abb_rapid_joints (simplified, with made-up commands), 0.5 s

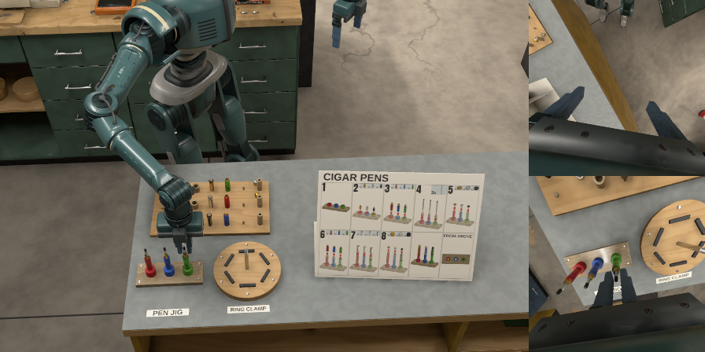R joints 89 73 -104 65 -85 76 -135, 450 -583 121, 1 -2 -100, 80 60 0, 14. L joints 120 32 -102 87 -65 96 -127, 479 149 375, 0 0 -100, 0 100 0, 110. Torso joints 490. Base. Camera 1190 -1234 1441, -40 54 -74, 81 58 -1
T_ROB_R: MoveAbsJ [88.5,72.6,-103.5,65.1,-84.8,75.5,-134.9], v10, fine, tool0;
T_ROB_R: g_MoveTo 13.5;
T_ROB_L: MoveAbsJ [120.5,32.1,-101.8,86.7,-64.7,96.4,-126.6], v10, fine, tool0;
T_ROB_L: g_MoveTo 110.0;
Set_torso [490.5];
Set_base [0.0,0.0,0.0];

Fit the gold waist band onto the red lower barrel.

T_ROB_R: MoveAbsJ [89.8,73.2,-102.9,65.9,-85.4,77.2,-134.7], v20, fine, tool0;
T_ROB_R: g_MoveTo 17.7;
Set_base [-0.1,0.0,0.0];
